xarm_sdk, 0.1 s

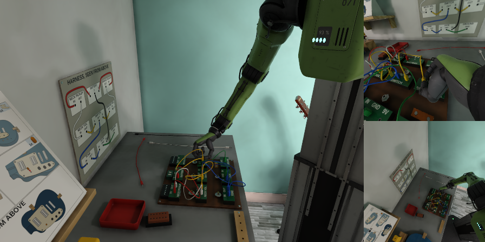R 123 -445 840, 38 51 -78, 82 -57 3, 0, tips 18 35 106, 19 55 108, 7 45 62, -10 44 56. Base. Camera 689 270 1412, -50 -78 -38, -84 55 -2
arm.set_servo_cartesian([123.4, -444.7, 840.0, 178.1, -39.0, 56.4])
arm.set_gripper_position(0)
arm.move_thumb(18.2, 35.3, 106.1)
arm.move_index(18.6, 55.0, 108.4)
arm.move_middle(6.8, 45.0, 62.1)
arm.move_ring(-9.9, 43.6, 55.6)
base.move(0.0, 0.0, 0.0)

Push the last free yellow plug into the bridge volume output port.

arm.set_servo_cartesian([122.7, -444.5, 839.4, 178.2, -39.0, 56.3])
arm.move_thumb(20.3, 54.3, 94.5)
arm.move_index(22.6, 37.0, 95.8)
arm.move_middle(6.8, 45.0, 62.8)
arm.move_ring(-9.9, 43.6, 55.5)
